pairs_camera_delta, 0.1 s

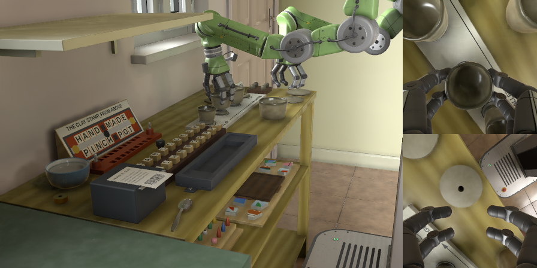R 327 -173 1764, 3 95 31, 52 25 -82, 48, tips 19 -32 131, 18 32 131, -18 32 131, -18 -32 131. L 68 -126 1612, 17 91 38, 52 24 -82, 52, tips 19 33 146, 18 -34 146, -18 -34 146, -18 32 146. Base. Camera 453, -3 -95 -31

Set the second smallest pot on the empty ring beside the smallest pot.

R: position x=+0 y=+0 z=+0 grip=+1 thumb thumb_x=+0 thumb_y=+0 thumb_z=+0 index index_x=+0 index_y=+1 index_z=+0 middle middle_x=+0 middle_y=+1 middle_z=+0 ring ring_x=+0 ring_y=+0 ring_z=-1 | L: position x=-3 y=+3 z=+8 rotation rx=+0.3 ry=-0.1 rz=+0.2 grip=-15 thumb thumb_x=+0 thumb_y=-12 thumb_z=-3 index index_x=+0 index_y=+18 index_z=-3 middle middle_x=+0 middle_y=+17 middle_z=-4 ring ring_x=+0 ring_y=-16 ring_z=-4 | base forward=+0 left=+0 turn_left=+0.0
